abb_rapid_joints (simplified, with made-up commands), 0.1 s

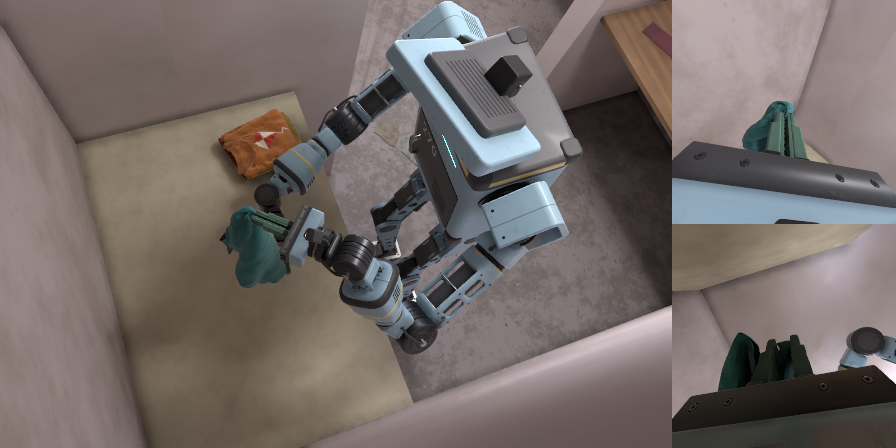R joints 48 -1 -41 49 117 -56 -97, 518 124 157, 7 100 -3, -100 7 1, 19. L joints 67 25 -21 109 52 -61 8, 575 118 560, 76 -65 -9, -65 -76 0, 3. Torso joints 511. Base. Camera 665 547 1670, -20 -32 -93, -95 29 11
T_ROB_R: MoveAbsJ [48.5,-1.0,-40.5,49.5,116.8,-55.6,-97.2], v10, fine, tool0;
T_ROB_R: g_MoveTo 18.7;
T_ROB_L: MoveAbsJ [66.7,25.0,-21.4,109.1,52.4,-61.4,7.6], v10, fine, tool0;
T_ROB_L: g_MoveTo 2.9;
Set_torso [511.0];
Set_base [0.0,0.0,0.0];

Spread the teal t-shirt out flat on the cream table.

T_ROB_L: MoveAbsJ [66.7,24.9,-21.4,109.1,52.5,-61.3,7.6], v10, fine, tool0;
T_ROB_L: g_MoveTo 4.3;
Set_base [0.1,-0.1,0.0];
